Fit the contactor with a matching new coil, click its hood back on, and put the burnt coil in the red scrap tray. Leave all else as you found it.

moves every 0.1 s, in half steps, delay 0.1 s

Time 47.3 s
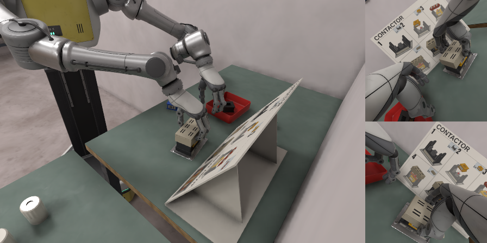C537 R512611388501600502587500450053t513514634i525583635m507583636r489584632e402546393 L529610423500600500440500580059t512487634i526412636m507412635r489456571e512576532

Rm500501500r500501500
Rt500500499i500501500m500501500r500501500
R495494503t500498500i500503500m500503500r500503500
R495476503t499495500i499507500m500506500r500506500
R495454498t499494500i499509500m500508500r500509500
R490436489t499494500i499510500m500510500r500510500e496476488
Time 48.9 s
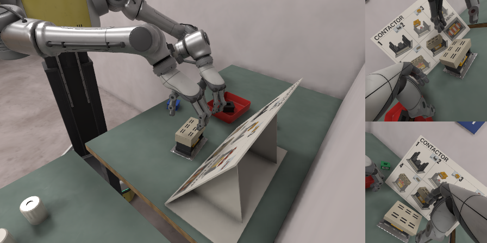C537 R507592379501600502587500450083t511501634i525601636m507601636r489602632e397537384 L529610424500600500440500580059t512487634i526412636m507412635r489456571e512577532

hold
hold
hold
hold
hold
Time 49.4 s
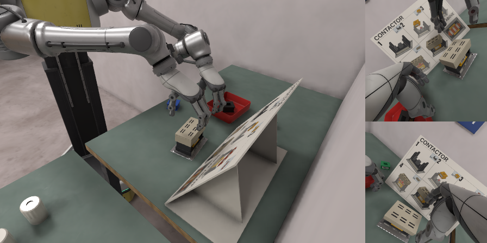C537 R507592379501600502587500450083t511501634i525601636m507601636r489602632e397537384 L529610423500600500440500580059t512487634i526412636m507412635r489456571e512577532

hold
hold
hold
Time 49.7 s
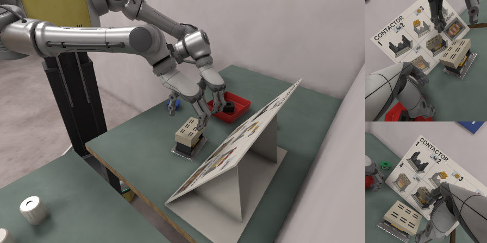C537 R507592379501600502587500450083t511501634i525601636m507601636r489602632e397537384 L529610423500600500440500580059t512487634i526412636m507412635r489456571e512577532

hold
hold
hold
hold
hold
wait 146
done
